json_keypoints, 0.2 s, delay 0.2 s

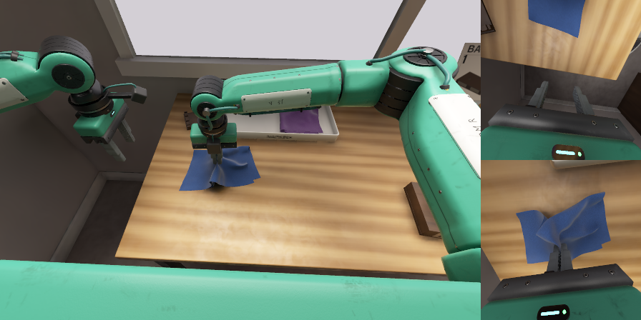R 488 86 62, -1 1 -100, 8 -100 -1, 3. L 449 304 150, 0 0 -100, -100 1 0, 52. Base. Camera 129 5 536, 60 2 -80, 4 -100 0
{"right": {"points": [489.2, 85.2, 182.1, 487.0, 97.4, 62.2, 488.9, 74.8, 62.0]}, "left": {"points": [449.7, 304.7, 269.7, 413.3, 304.7, 149.8, 485.2, 304.1, 149.6]}, "base": [0.0, 0.0, 0.000]}

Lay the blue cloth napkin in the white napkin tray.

{"right": {"points": [510.2, 83.6, 272.6, 507.8, 96.7, 152.7, 509.8, 71.8, 152.5]}, "left": {"points": [449.6, 304.8, 269.6, 413.3, 304.8, 149.7, 485.2, 304.3, 149.5]}}
